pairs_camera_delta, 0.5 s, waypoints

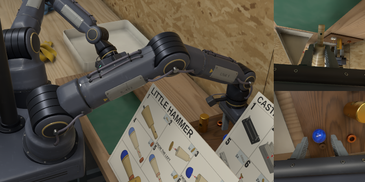R 310 139 1349, -2 82 57, -31 -54 78, 54. L -33 -18 1446, 51 84 -19, 77 -34 54, 26. Base. Camera 917, 2 -83 -56

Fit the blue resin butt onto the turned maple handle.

R: position x=+0 y=+18 z=+12 rotation rx=+0.0 ry=+0.0 rz=+0.0 | L: position x=+0 y=+0 z=+0 rotation rx=+0.0 ry=+0.0 rz=+0.0 grip=-26 | base forward=+0 left=+0 turn_left=+0.0
